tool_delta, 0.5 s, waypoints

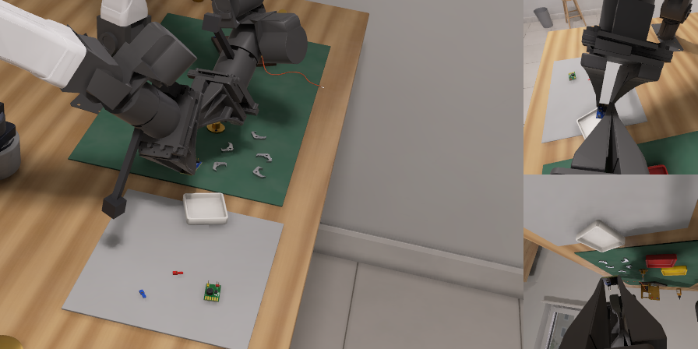R -21 729 988, 47 68 56, -87 24 44, 19. L -18 680 1029, -31 52 -79, -86 21 47, 0. Camera 813, 7 59 80, 99 -12 0

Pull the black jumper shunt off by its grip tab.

R536531504459507483490 L491496493493479499500
